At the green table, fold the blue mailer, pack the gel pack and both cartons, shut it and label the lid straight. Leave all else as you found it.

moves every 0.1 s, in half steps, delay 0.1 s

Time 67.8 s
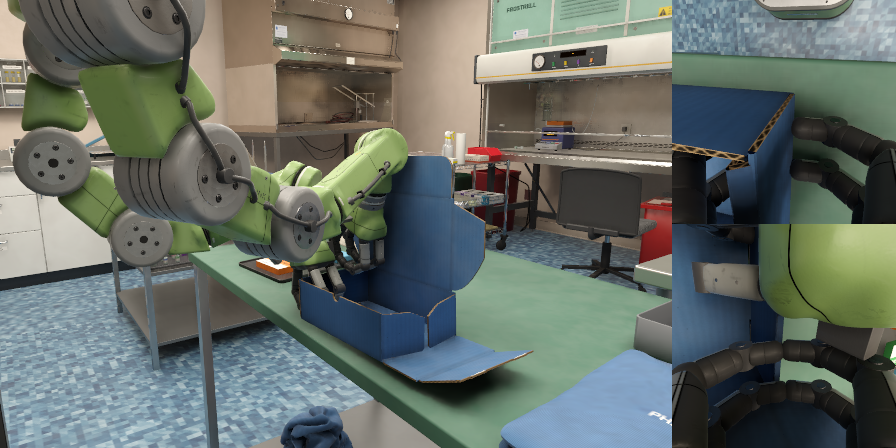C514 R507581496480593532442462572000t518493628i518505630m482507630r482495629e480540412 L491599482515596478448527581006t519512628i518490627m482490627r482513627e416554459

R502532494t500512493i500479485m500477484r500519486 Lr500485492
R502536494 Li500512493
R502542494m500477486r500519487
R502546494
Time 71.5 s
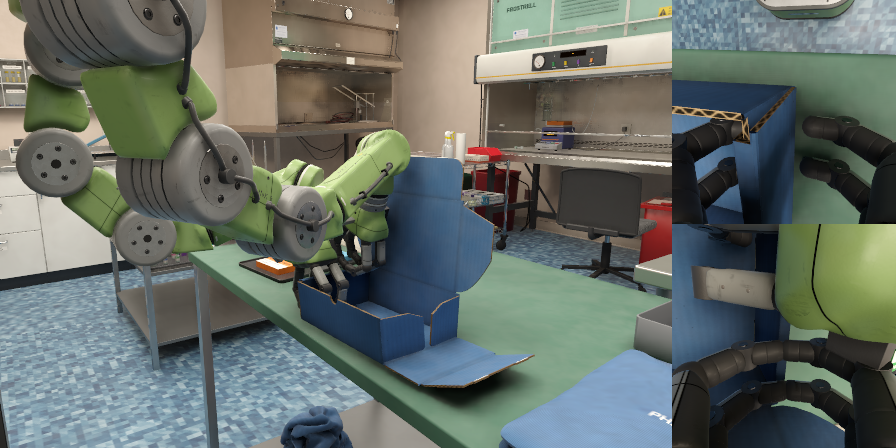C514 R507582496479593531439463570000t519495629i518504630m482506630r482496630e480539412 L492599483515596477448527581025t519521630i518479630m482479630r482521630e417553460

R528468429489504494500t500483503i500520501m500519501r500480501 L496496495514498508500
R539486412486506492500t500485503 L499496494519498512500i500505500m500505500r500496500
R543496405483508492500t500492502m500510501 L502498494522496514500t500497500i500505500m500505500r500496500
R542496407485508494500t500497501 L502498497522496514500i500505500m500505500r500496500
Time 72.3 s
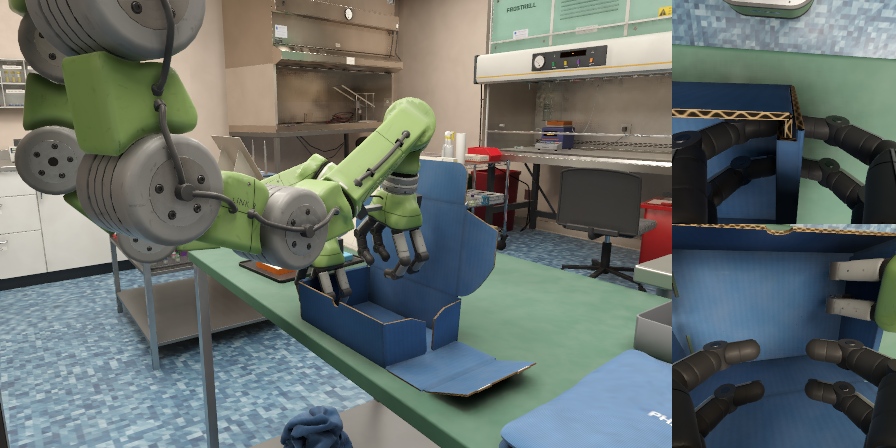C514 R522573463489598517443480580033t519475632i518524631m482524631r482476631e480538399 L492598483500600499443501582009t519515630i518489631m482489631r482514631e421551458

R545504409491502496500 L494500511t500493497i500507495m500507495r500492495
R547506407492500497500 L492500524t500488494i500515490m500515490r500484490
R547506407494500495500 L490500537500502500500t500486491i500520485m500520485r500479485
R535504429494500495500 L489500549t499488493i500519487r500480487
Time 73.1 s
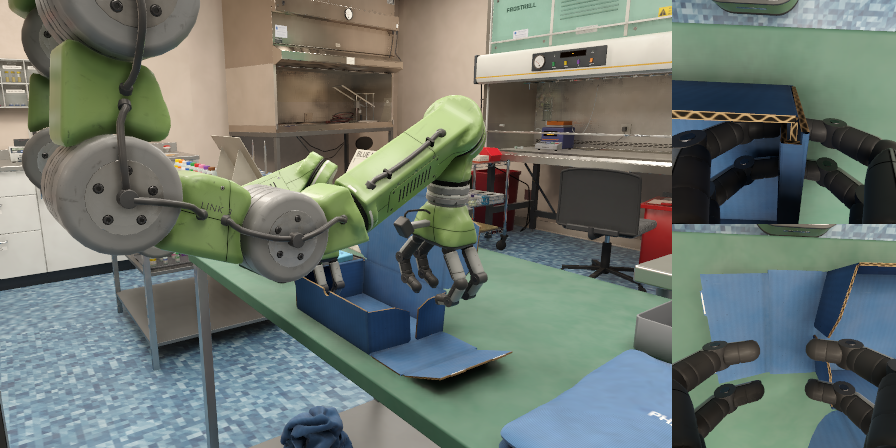C514 R537574435494599509444489582033t519475630i518524631m482524631r482476631e480536387 L489598497500600499446500584004t518512629i518492629m482491630r482512630e422550462

L492498531
L495498516t500494497i500510494m500511494r500489494
L496500505500500500500t501500500i500501500m500501500r500499500
Lt500501500i500499500m500499500r500501500
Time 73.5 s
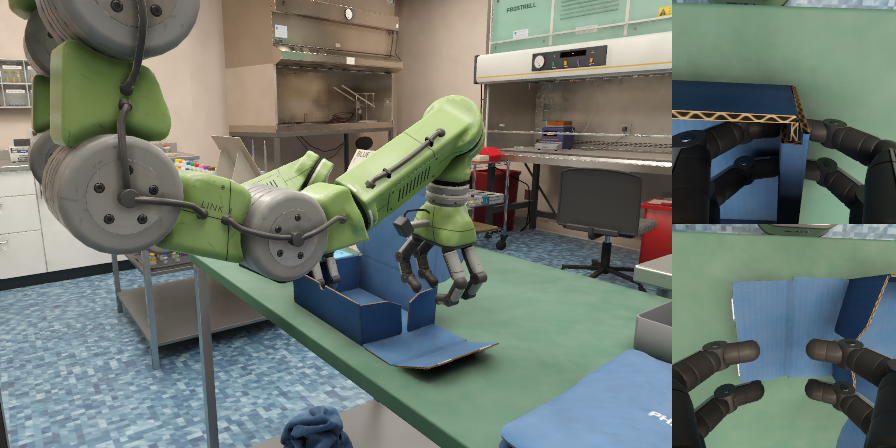C514 R536574435494599509444490582033t519475630i518524631m482524631r482476631e480536387 L488598504500600500446500584004t518512629i518492630m482491630r482512630e423550464

Lt500502500i500498500m500498500r500502500
Lt500502499i500498499m500498499r500502499
Lt500503500i500498500m500498500r500502500
L498498499t500508501i500489500m500489500r500507500
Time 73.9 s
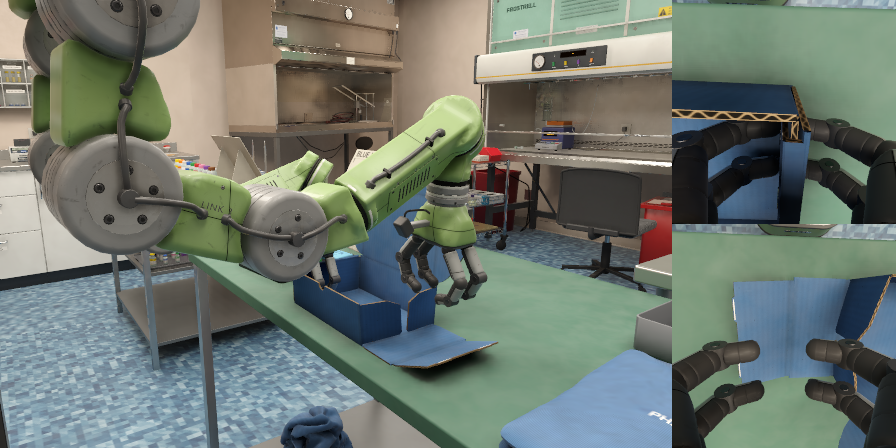C514 R536574435494599509444490582033t519475630i518524631m482524631r482476631e480536387 L487598504500600500446500584009t518515630i518490630m482489630r482514630e423550464

Lt500506501
Lt500503500m500493500
hold
hold
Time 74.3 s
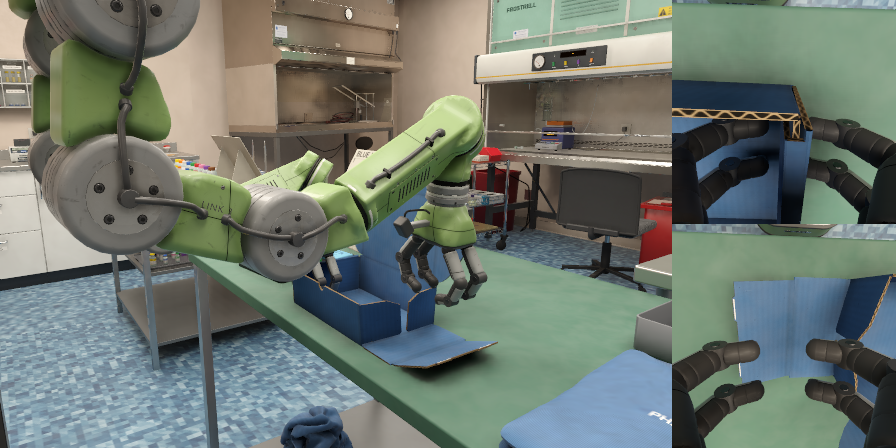C514 R536574435494599509444490582033t519475630i518524631m482524631r482476631e480536387 L487598504500600500446500584025t518521630i518480630m482480630r482520630e423550464

Lt500500501i500500501
L500498497t500505501i500495501m500495501r500505501
L505498494t500507500i500493500m500493500r500507500
L508496493i500494500m500494500r500506500
L509496492
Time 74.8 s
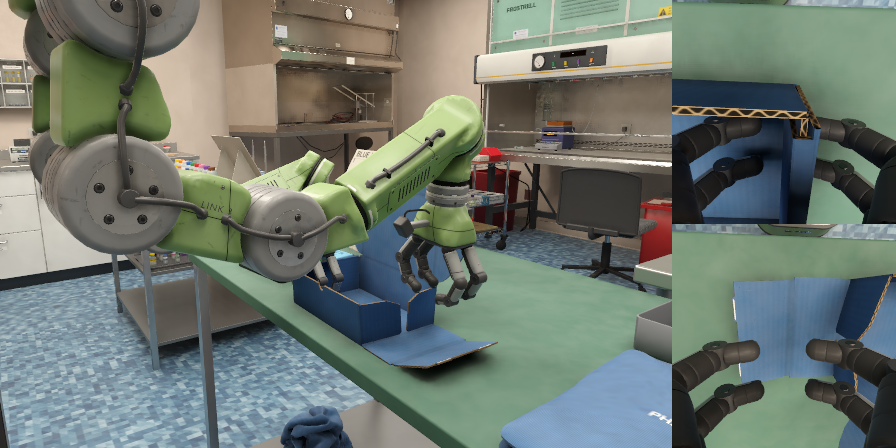C514 R536574435494599509444490582033t519475630i518524631m482524631r482476631e480536387 L488598504500600500446500584036t518527631i518474631m482475630r482526631e423550464

L508496493t500502500i500497500m500497500r500503500
L508496496502500501500t500506503i500493504m500492504r500507504
L508494496503500502500t501509508i500491509m500491509r500509509
L506494495503500502500t501510511i500489511m500489511r500511511
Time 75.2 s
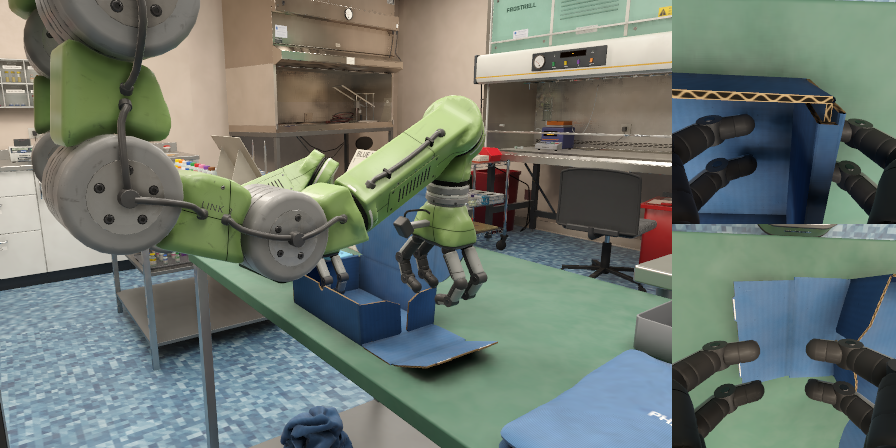C514 R536574435494599509444490582033t519475630i518524631m482524631r482476631e480536387 L490597503499600501446499584047t518532632i518468633m482468633r482532633e424549464

R512508491502502501500 L506496495503500502500
R536524482505506504500 L506496495504500501500t500503504
R546542475505506504500 L506494495504500501500t500502502
R539556472503504502500 L508494496503500502500t500504501
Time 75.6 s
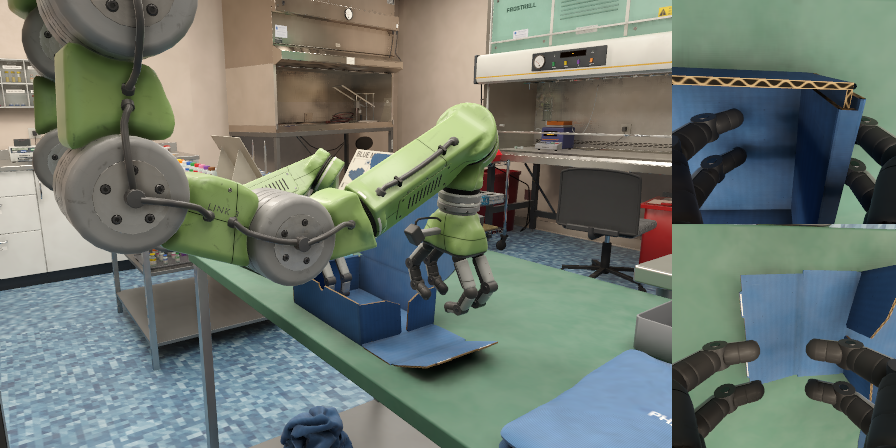C514 R541578433493599511446487583033t519475630i518524631m482524631r482476631e482538386 L492596502498600504446496584065t519540642i518459642m482459642r482541642e426549464

R526566472 L508494496t499500500
R516570475501502498500 L505494496503500502500t500499499
R509554482 L502500497
R503526490 L501508498
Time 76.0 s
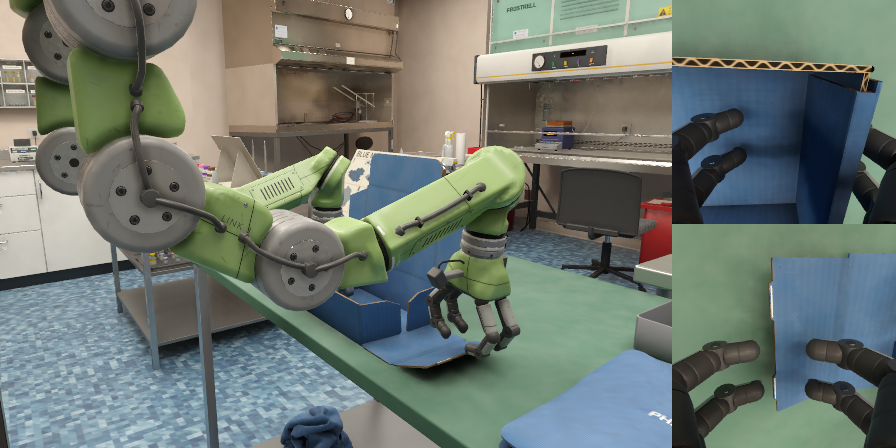C514 R547592427492599512447486584033t519475630i518524631m482524631r482476631e485543384 L494596501496600506447493584066t518541642i518459642m482459642r482541642e428548464

R500504497 L498514499
L498516499
L498518499
Lm500498501
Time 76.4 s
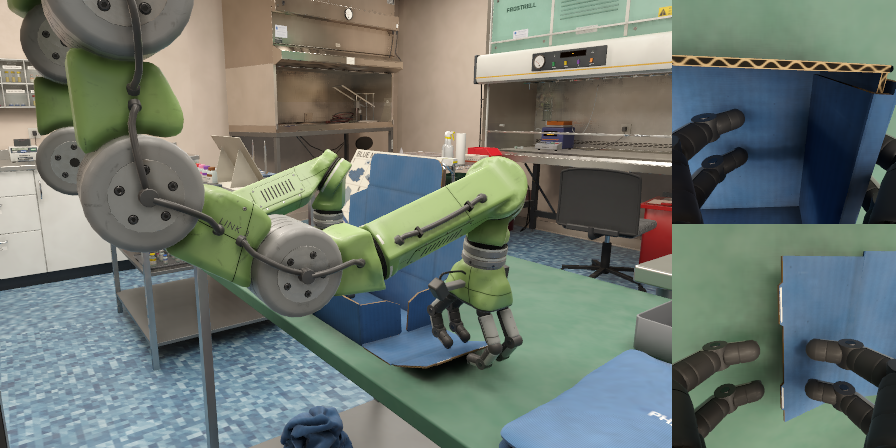C514 R547594426493599512447486584033t519475630i518524631m482524631r482476631e485545384 L494597501497600505447494584064t519541642i518460641m482461641r482541642e428548464

Li500498502
L496516502t500500501i500497502m500497502
Lm500496502
Li500496502
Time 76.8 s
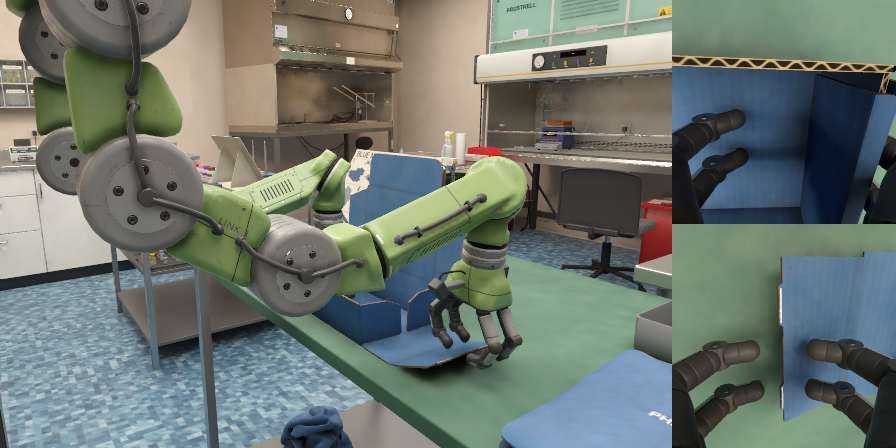C514 R547594426493599512447486584033t519475630i518524631m482524631r482476631e485545384 L494597501498600504447495585064t519541643i518461641m482461641r482541642e428549464

Li500496503m500495503
R500500503
Li500495503m500494503
Lm500494502
R499500502
Li500494502m500493501
R499502502502500501500
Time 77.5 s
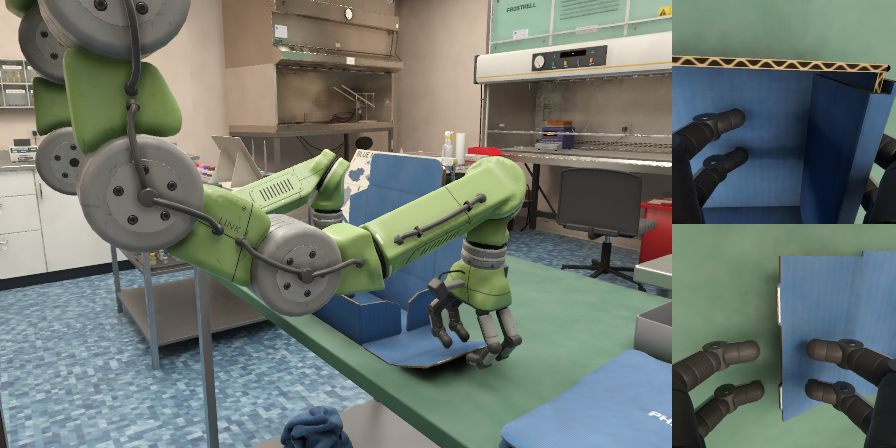C514 R547594427493599512447486584033t519475630i518524631m482524631r482476631e485545384 L494597501498600504447495585065t519541643i518460642m482461643r482541642e428548464

R495510504512500507500
R488518506522502514500 Li500494502
R485522506528502519500 Li500494502m500493501
R484518511528502519500
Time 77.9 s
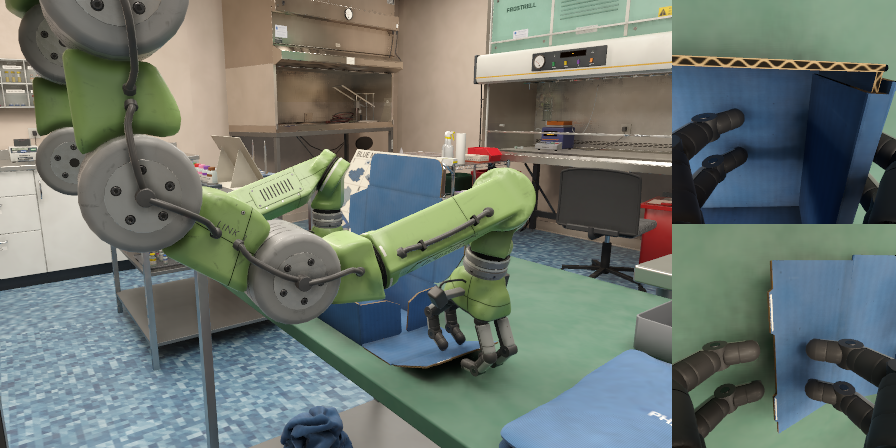C514 R545596428486596523449474582033t519475630i518524631m482525631r482476631e485546382 L494597501498600504447495585065t519541643i518460642m482460642r482541642e428548465

R483506520527502518500 Lm500492501
R482490527524500515500t500503500i500497500m500497500r500503500 Li500493502m500492501
R487480520525500514500t500505500i500495500m500495500r500505500 Lm500492501
R496476509526500515500t500505500i500495500m500495500r500505500 Lm500492501
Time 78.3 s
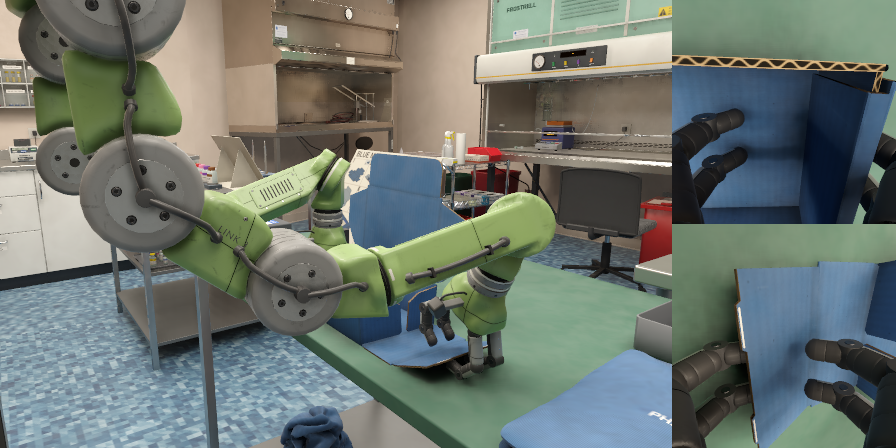C514 R541596433475588540454453575030t519477630i518523631m482523631r482477631e485548380 L494597501498600504447495585065t519541643i518460642m482460642r482541642e428548465

R500482503524500515500i500495500m500495500r500505500 Lm500492502
R500488500516500512500t500502500i500495500m500495500r500505500 Lm500492502
R500492500510500507500t500502500i500495500m500495500r500505500
R499494502505500504500t500503500i500495500m500495500r500499500 Li500493502
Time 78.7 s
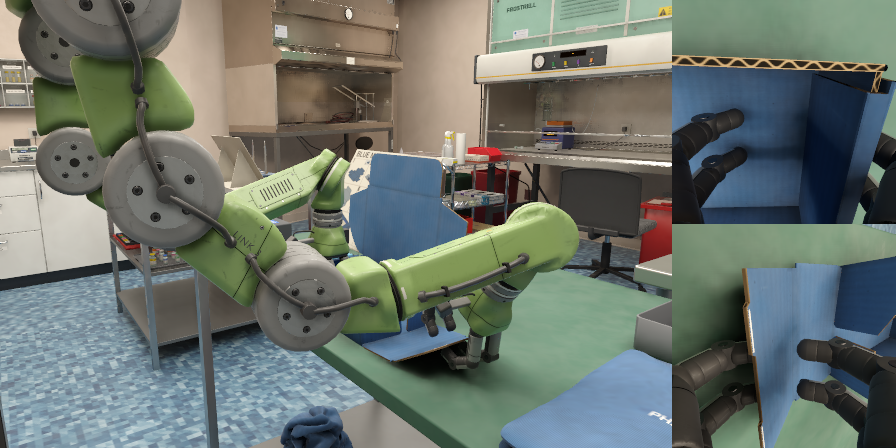C514 R541592433468579553459438567020t519481630i518517631m482517631r482482631e488551378 L494597501498600504447495585066t519541643i518459642m482459643r482541642e428548465

R498494503t500504500i500495500m500495500r500498500 Lm500492501
R498494503t500504500i500495500m500495500 Lm500494501
Rt500499500i500495500m500495500
R499498502i500495500m500495500 Lm500497501
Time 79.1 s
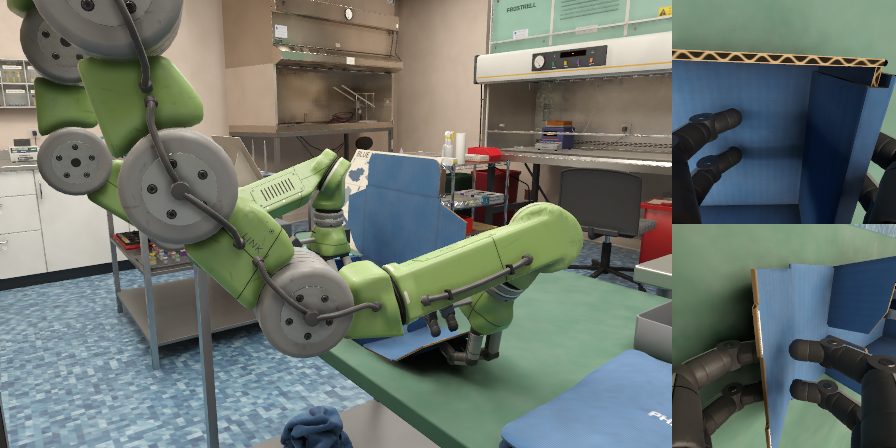C514 R540591434467577554460437566010t519485631i518511631m482511631r482481631e488553377 L495597501498600504447495584067t519541643i518458643m482455643r482541642e428548465

R500498500498500499500i500495500m500495500 Lm500498501
R500498500497500498500t500502499i500499499m500499499r500502499 Li500496502m500499501
Rt500508496i500492494m500492494r500511495e499516502 Lm500500501
Rt500513493i500485489m500485489r500518490e500516500 Lm500501501
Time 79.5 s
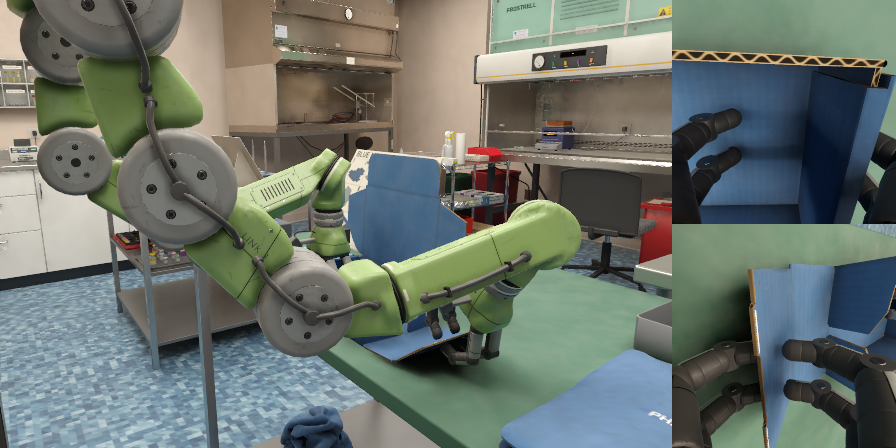C514 R540591434468578553459438567007t519483630i518506630m482507630r482482630e488553378 L495597501498600504447495584067t519541643i518458643m482455643r482541642e428548465

Rt500514492i500482487m500482487r500520488 Li500496502
R500500500i500485489m500485489r500516490 Lm500502502
Rt500510494r500515491 Li500497501m500503501
Rm500484489 Lm500504501
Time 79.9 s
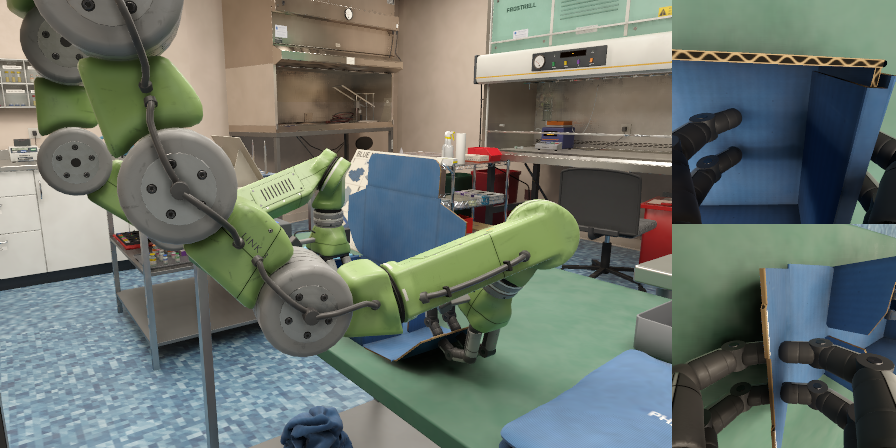C514 R540591434467578553459438567000t519489628i518504628m482504628r482488628e488553378 L495597501498600504447496584067t519541643i518458643m482455643r482541642e428548465

Re500516500 Li500497501
R500498500494500495500i500484488 Lm500505501
R495492506480500487500 Li500497502m500506501
R492488511470502480500 L491518498i500497502
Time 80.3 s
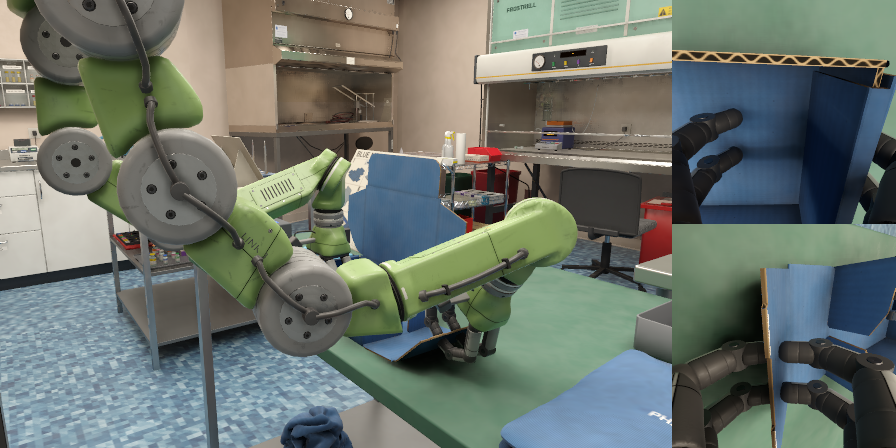C514 R540591434469580551458440569000t519488629i518504628m482504628r482488628e488553378 L495597501498600504447496584067t519541643i518458643m482456643r482541642e428548465

R489486514467502478500 Lm500506501
R489488514466500479500 Lm500507501
R491488516466500479500
R490490517466500479500 Lm500507500
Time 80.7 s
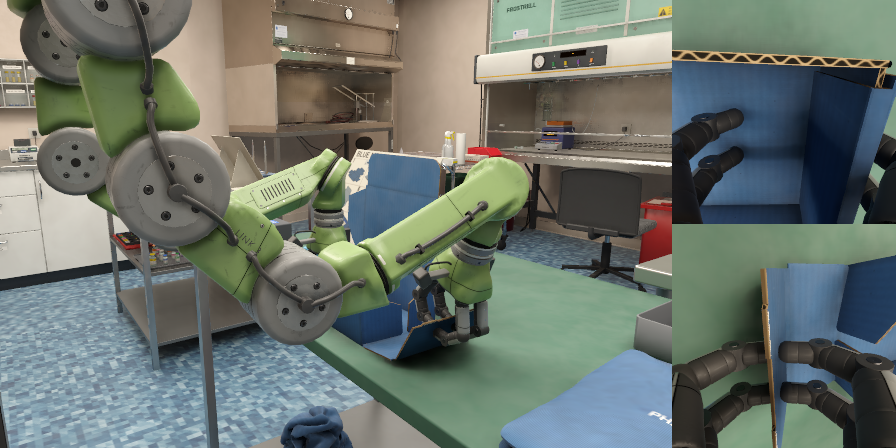C514 R539589437482594530451465580000t519488629i518503628m482503628r482488628e485552383 L495597501498600504447496584066t519541643i518459643m482457643r482541642e428548464

R488492519466500479500 Lm500508500
R488494519466500479500 Li500496501
R488496519466500479500
R487496520466500479500
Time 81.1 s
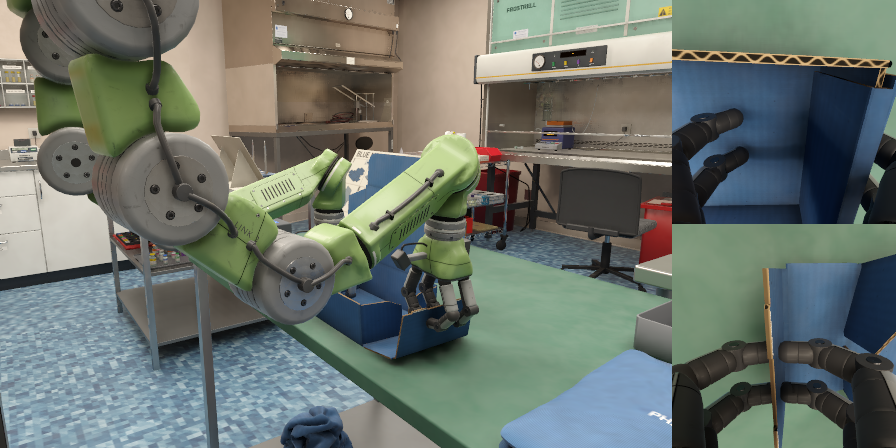C514 R537587440497600506448493585000t519489628i518503628m482503628r482488628e482550390 L495597501498600504446495584066t519541643i518459642m482461643r482541642e428548465

R487496520466500479500 Lm500503500
R486486522467500480500 Lm500502500
R482470527472500481500
R478454533476500485500
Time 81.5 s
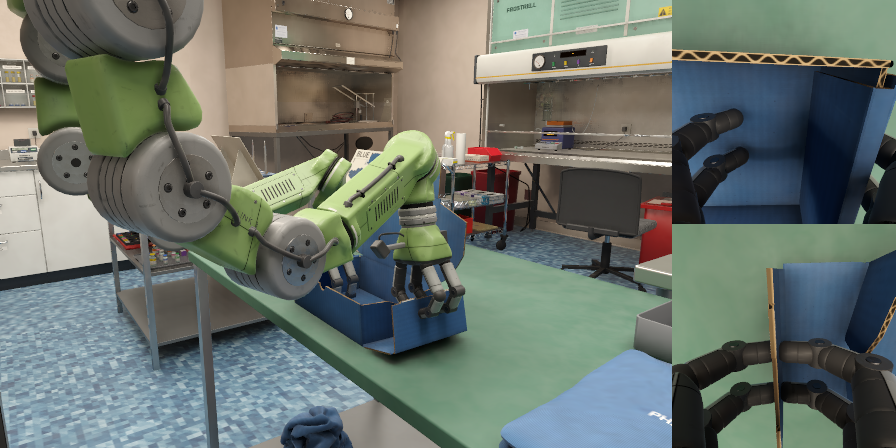C514 R535585443511598482449521584000t519489628i518503628m482503628r482488628e480546397 L495597501498600504446495584066t519541643i518459642m482461642r482541642e428548464

R474444541486500492500 Lm500501501
R469446549
R465454556 Lm500500501
R462468561503500502500i500484487m500484487 Li500497502
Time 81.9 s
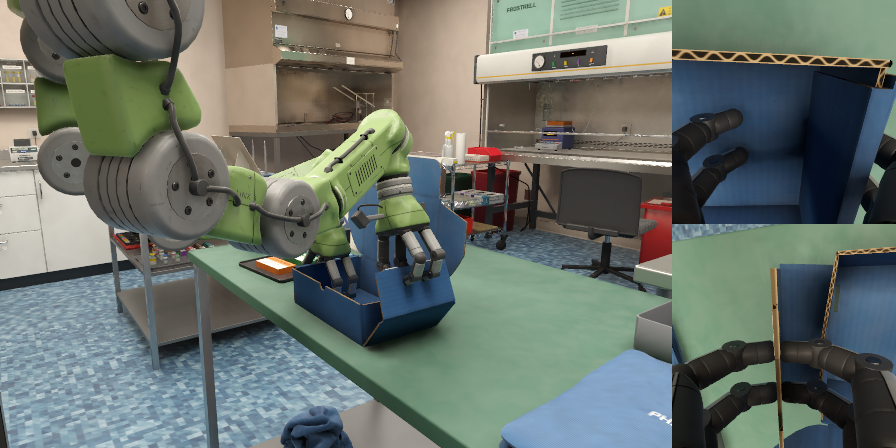C514 R529574452517595473451531581000t519489628i518503628m482503628r482488628e478536405 L495597501498600504446495584066t519541643i518459642m482461642r482541642e428548464

R462484561505500504500
R477494538508500506500
R508498486516500509500 Lm500499500
R530500450524500515500
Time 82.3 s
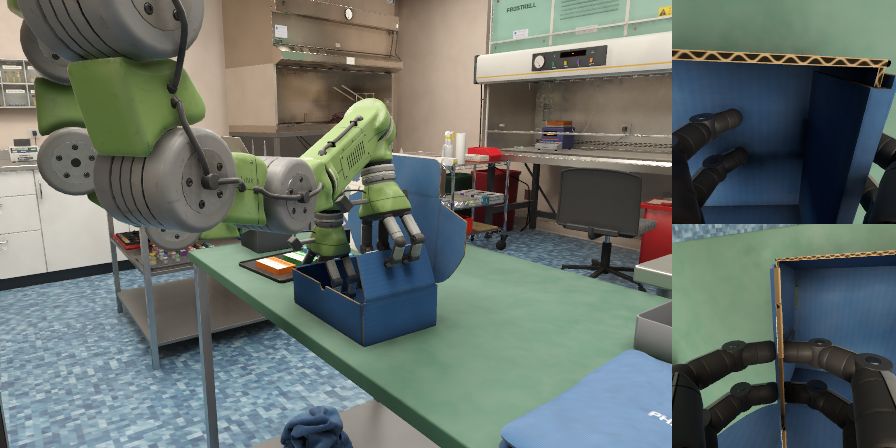C514 R524571461514596477450527582000t519489628i518503628m482503628r482488628e477530412 L495597501498600504446495584067t519541643i518458642m482460643r482541642e428548464

R539508434525500516500 Lm500499501
R538516436527502518500 Li500499502
R534522441527502518500
R526518455522500514500t500505497i500491493m500490493r500508496 Lm500498501
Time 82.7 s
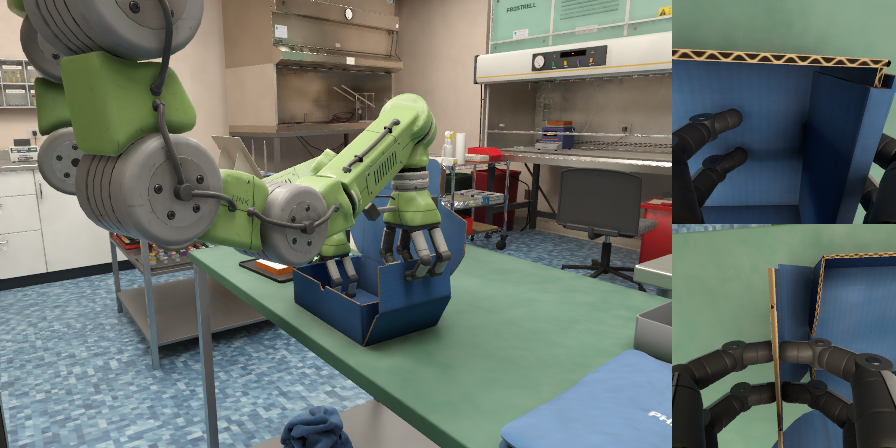C514 R531573449502600496448504586000t519489629i518503628m482503628r482488628e480537400 L495597501498600504446495584067t519541643i518458642m482461642r482541642e428548465

R512508477511500506500t500501500i500499500m500499500r500501500
R505500494t500499500i500501500m500501500r500499500
R500498500t500498500i500501500m500501500r500498500 Li500499502m500497501
Rt500498499i500502499m500502499r500498499 Li500499503
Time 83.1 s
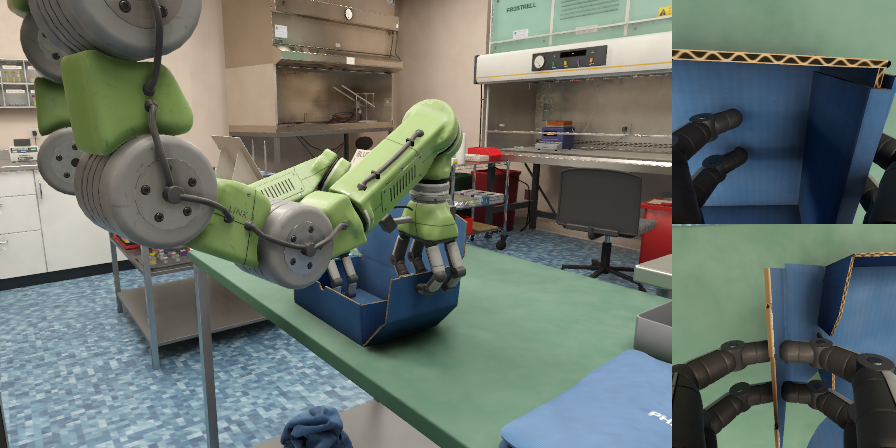C514 R534575445498600504448495585000t519488629i518504629m482504629r482487629e482541394 L495597501498600504446495584067t519541643i518458642m482460642r482541642e428548465

Rt500498499i500503499m500503499r500498499
Rt500494500i500511501m500511501r500493501 Lm500497501
Rt500495501i500512502m500512502 Lm500496501
Rt500498502r500495502 Li500499502
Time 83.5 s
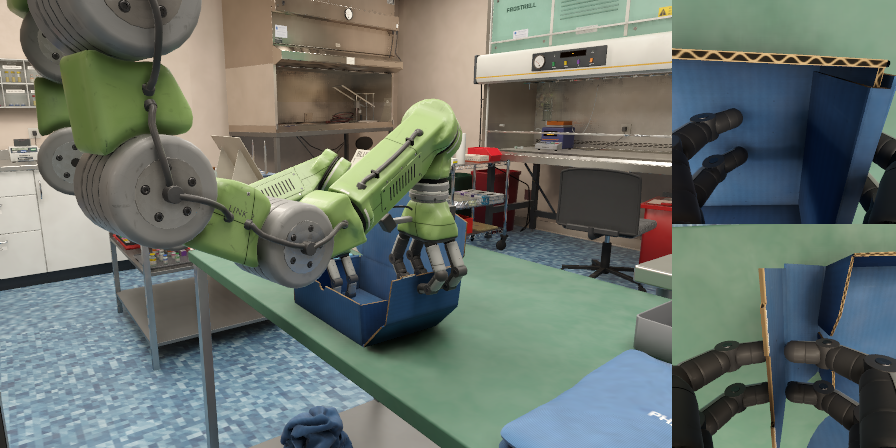C514 R534575445498600504448496586012t519483629i518511629m482511629r482483629e482541394 L495597501498600504446495584066t519541643i518458643m482460643r482541642e428548465

Ri500505501m500505501r500499501
R501488498502500501500t500497501i500506501m500506501r500497501
R504464491505500504500t500491502i500510501m500510501r500492501 Li500500502
R512452477510500507500t500486501i500514501m500514501r500487503 Lm500496500
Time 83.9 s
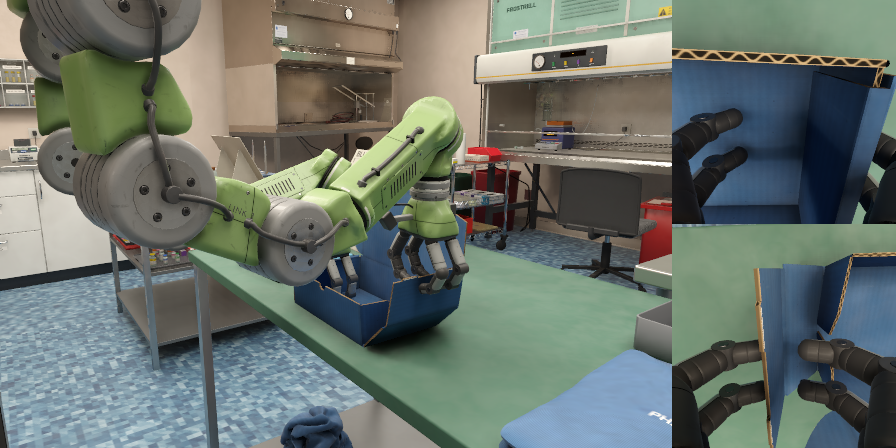C514 R534573445498600505448495585024t519480631i518520630m482520630r482479630e482540394 L495597501498600504446495584067t519541643i518458643m482460643r482541642e428548465

R525466456517500510500t500488502i500513503m500513503r500489503 Lm500495500
R537488440524500515500t500493502
R544504431525500516500i500504502r500497501
R537510440522500514500
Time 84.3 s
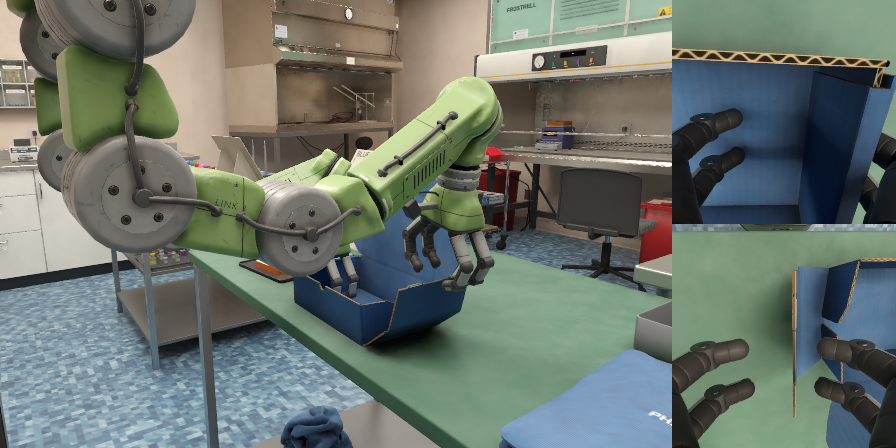C514 R540568435489598518449479584051t519466633i518533633m482533633r482467633e485535388 L495597501498600504446495584067t519541643i518458643m482458643r482541642e428548465

R518506469
Lm500498501
Re485460494
Re485460494
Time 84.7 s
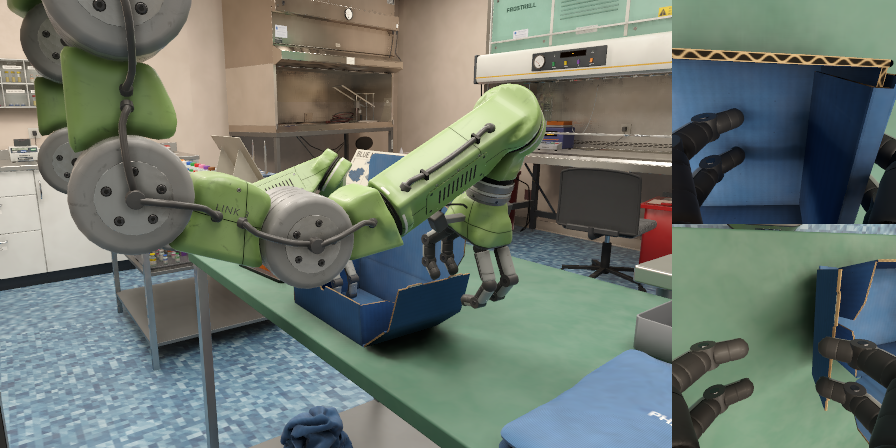C514 R543569429485595526451470582052t519466634i518534633m482534634r482466634e488537383 L495597501498600504446495584066t519541643i518459643m482458643r482541642e428548465

R497500500500500500500 Lm500499500
R498504499502500501500 Li500500501
R502526497507498510500 Lm500500501
R504552495513496520500e517516488
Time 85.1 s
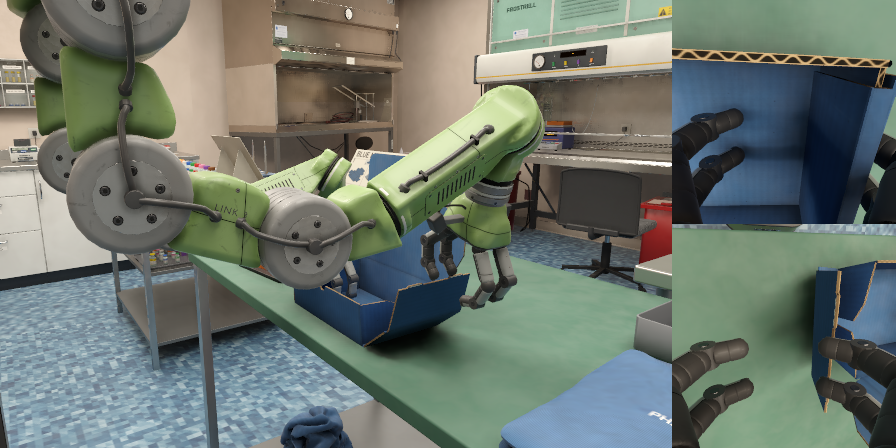C514 R543570429484595527451469581052t519466634i518534633m482534634r482466634e487537383 L495597501498600504446495584066t519541643i518459643m482457642r482541642e428548465

R501566496518496523500e520524487 Lm500501501e496504495
R497564500519496522500
R488546516515496516500
R477526530510498513500
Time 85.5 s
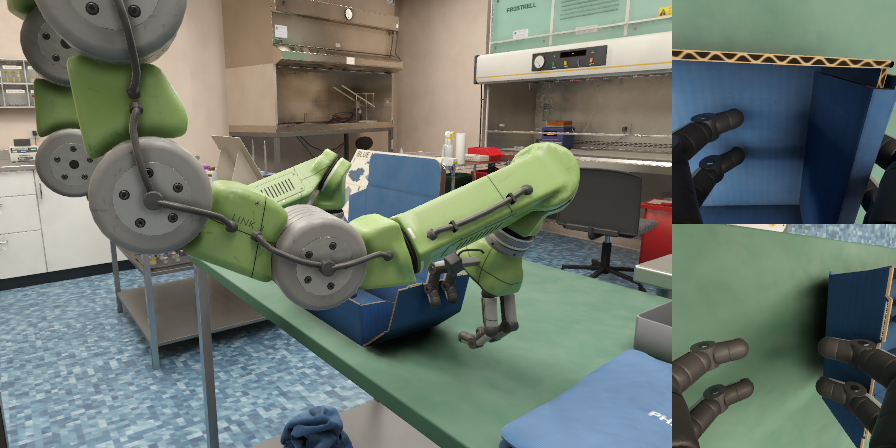C514 R543583429467587537455451575052t519466634i518534633m482534634r482466634e491542381 L495597501498600504446495584066t519541643i518459642m482458642r482541642e428548464

R468516539507498510500 Li500499502m500501501
R467512540507496510500
R467512540507496510500
R468512539507496510500 Lm500502501
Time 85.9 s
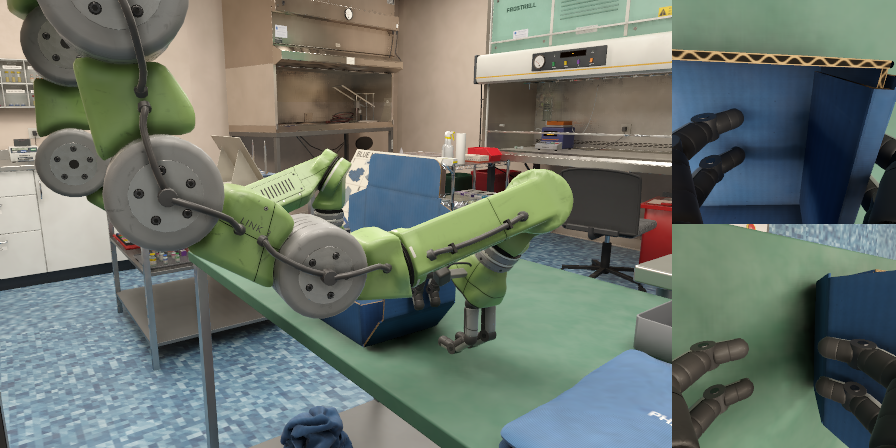C514 R537586437459581541457443570052t519466634i518534633m482534634r482466634e491545382 L495597501498600504446495584066t519541643i518459642m482458643r482541642e428548464

R467510538506496509500 Li500499502
R464506535504498505500
R460504530
R458500526 Li500498502m500502501
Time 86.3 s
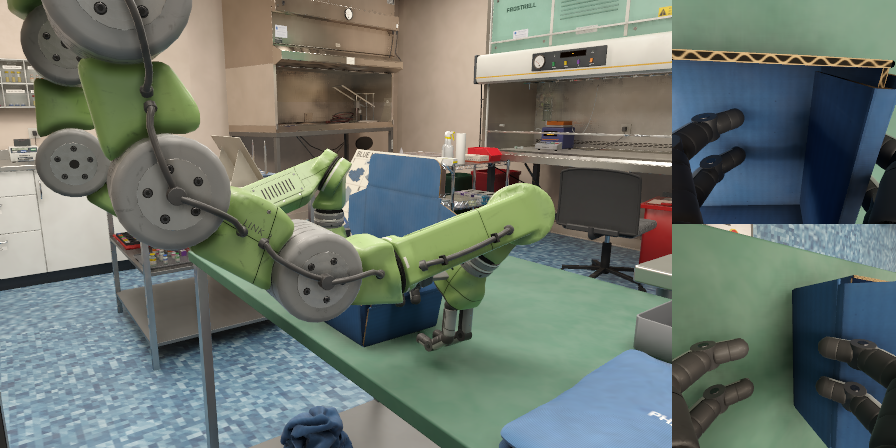C514 R530588445454578543459438567052t519466634i518534633m482534634r482466634e490547384 L495597501498600504446495584065t519541643i518460643m482458643r482541642e428548464

R455492524497500498500m500501501
R455484524492500494500
R453484530488504486500 Lt500499499
R452490537487508478500m500511504 Li500494501
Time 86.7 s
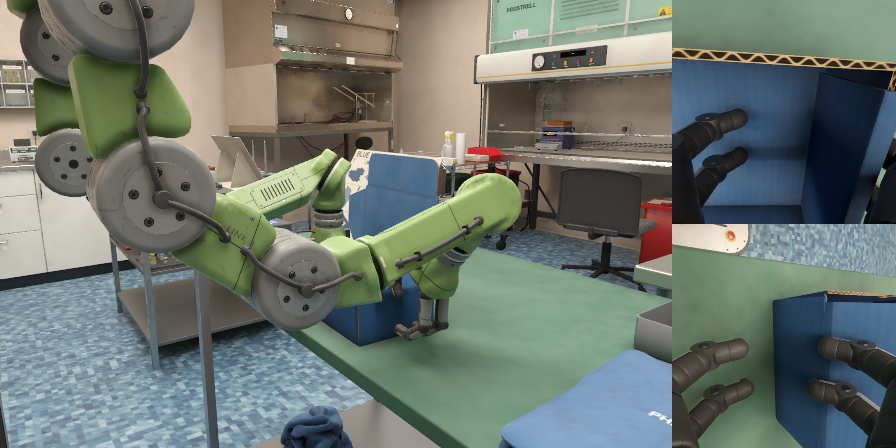C514 R522586449457580541458442570051t519466634i518533633m482525631r482466634e484549385 L494597501498600505447495585065t519544643i518463643m482461643r482543643e428548464

R457500540486508472500i500503501m500515505 Lt500495499i500492502
R463510542486508469500i500506503m500520507 Lt500492499i500490502m500496501r500494500
R473512532490504480500i500509505m500525508 Lt500489499i500489502m500494501r500491500
R483516520493502492500i500513506m500527509 Lt500487499i500489502m500493501r500490500
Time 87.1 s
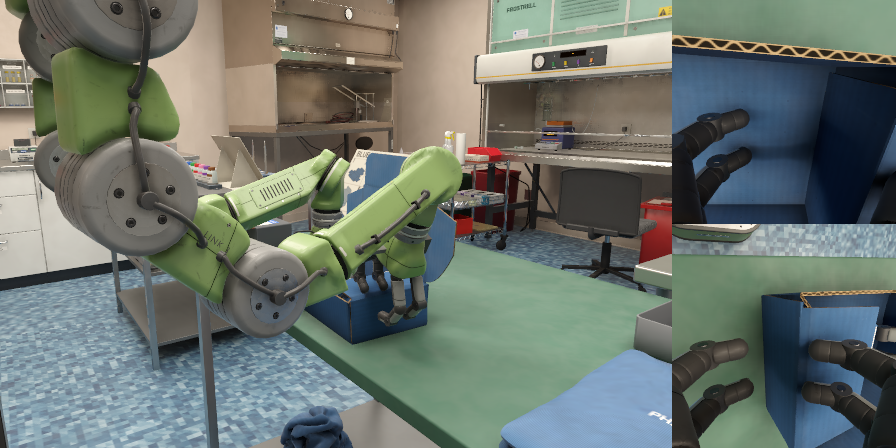C514 R516584455477590537454456577049t519466634i518530632m482524629r482466634e475551385 L494597502498600505447494584069t519549643i518463642m482464642r482547642e428548465

R498510506497500498500i500503501 Lt500487499i500489502m500494501r500490500
Rm500496499 Lt500488499r500492500
Rm500489497 Lm500497501r500493500
Ri500498500 Lt499490499
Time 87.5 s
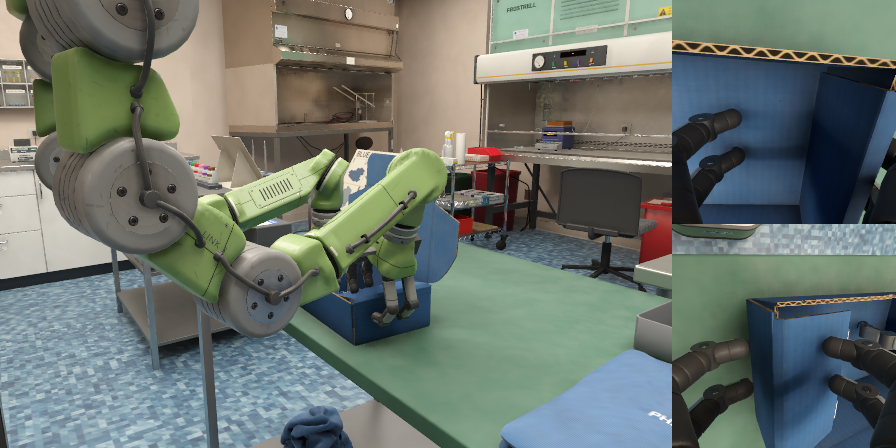C514 R515586457479591536453458578055t519466634i518537634m482543636r482466634e473552386 L494597502498600504447495584068t519542643i518457642m482458642r482541643e428548465

Ri500498500
Ri500498500m500498500 Li500495502m500500501
Ri500498500 Li500497502m500501501
Ri500498500m500499500 Lm500502501r500498499
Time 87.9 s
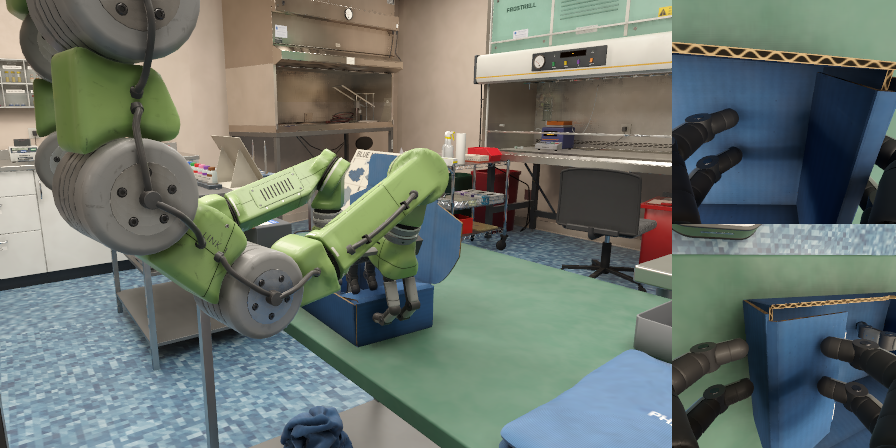C514 R515586457479591536453458578054t519466634i518536634m482535634r482466634e474552386 L494597501498600504446495584068t518539643i518455642m482455642r482538643e428548465

Ri500498500 Lt501494498i500499502m500504501
Li500500502r500500499
Ri500498500 Lt501495499i500501502m500505501
Lt500495499i500501502m500506501r500500501
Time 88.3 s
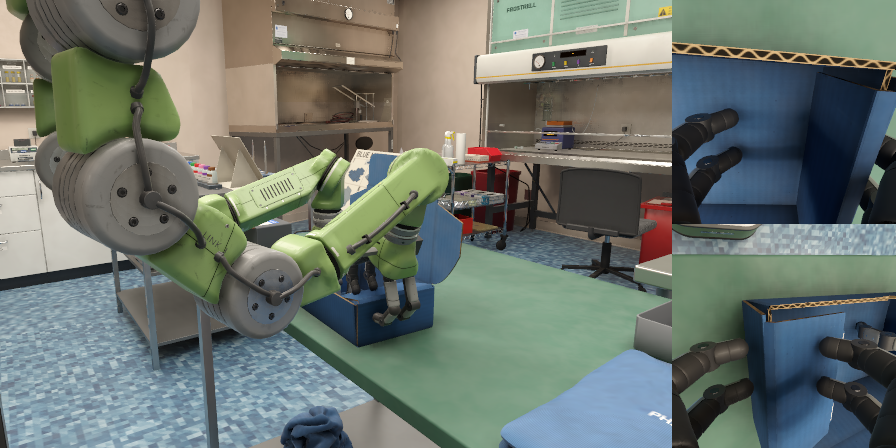C514 R515586457479591536453458578053t519466634i518535634m482535634r482466634e474552386 L494597501498600504446496584068t519539642i518455642m482455643r482539642e428548465

R494506501494502495500 Lt500495499i500502502m500506501
R486514502483506490500 Lt500495499i500502502m500507501r500500501
R483520502476506485500 Lt500495499i500503502
R488520503473504482500m500499499r500500499 Lm500507500r500500499
